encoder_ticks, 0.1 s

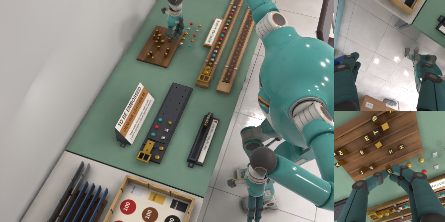R joints 138 101 -118 103 103 -77 160, 469 -446 84, -1 -4 -100, -73 -69 3, 3, tips 0 -11 145, 12 12 147, -12 7 146. L joints -22 95 79 109 -72 115 -66, 330 479 235, 0 0 -100, 0 -100 0, 126, tips 0 75 145, 12 -74 147, -12 -74 147. Torso joints 367. Base. Camera 634 978 1394, -5 -60 -80, -100 9 0
3614,3199,704,3216,3219,1168,3873,3,0,-11,145,12,12,147,-12,7,146,1803,3133,2944,3284,1230,3359,1295,126,0,75,145,12,-74,147,-12,-74,147,367,0,0,2048

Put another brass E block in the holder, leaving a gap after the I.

3647,3169,708,3286,3226,1162,3821,0,0,-7,144,12,8,146,-12,7,146,1802,3133,2943,3284,1229,3358,1294,126,0,75,145,12,-74,147,-12,-74,147,368,0,0,2048
